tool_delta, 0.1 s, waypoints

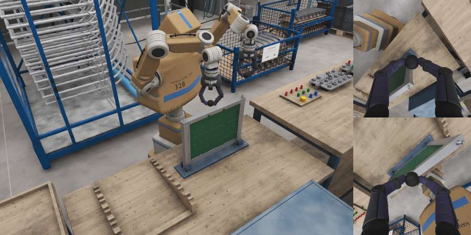R 128 652 1049, 0 100 0, -98 0 18, 23, tips 0 -20 145, 0 19 146. L 358 653 1330, 0 100 0, 98 0 -18, 24, tips 0 19 145, 0 -21 146. Base. Camera 1779, -3 57 82, 100 5 0

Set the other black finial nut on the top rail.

R500500501500500500485t500515495i500478491 L499499500500500501486t500484493i500524491 B499500377
